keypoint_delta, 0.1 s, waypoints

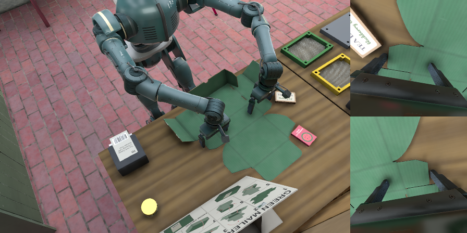R 73 942 495, 3 100 3, -81 4 -58, 110. L 283 942 644, -4 100 -3, -80 -4 -60, 110. Base. Camera 957, -8 84 54, 100 9 0

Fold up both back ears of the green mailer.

R507504504502497506503503505 L494504495497498500497501500 B500500500
